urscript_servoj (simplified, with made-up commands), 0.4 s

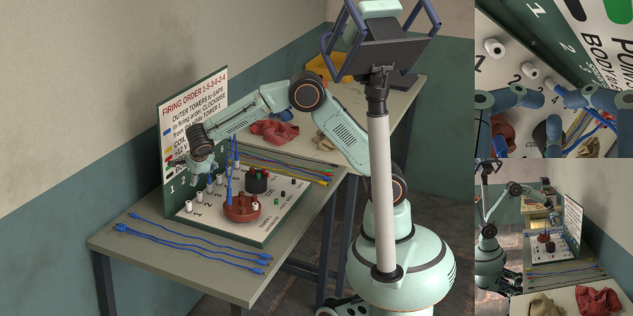R joints -23 27 87 -48 58 127, 568 93 152, 34 -47 -81, 13 -83 54, 24, tips 0 -20 133, 17 10 132, -17 10 133. Torso joints 193. Base. Camera -289 1432 1048, 41 -78 -47, -88 -47 0
servoj([-0.4082, 0.4662, 1.5229, -0.8345, 1.0069, 2.2091])
rq_move(213)
set_thumb([0.000, -0.020, 0.133])
set_index([0.017, 0.010, 0.132])
set_middle([-0.017, 0.010, 0.133])
set_torso([0.193])
set_base([0.000, 0.000, 0.0000])

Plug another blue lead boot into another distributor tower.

servoj([-0.5126, 0.4613, 1.3830, -0.5620, 1.2944, 1.6864])
rq_move(212)
set_index([0.017, 0.010, 0.133])
set_base([0.000, 0.000, -0.0006])
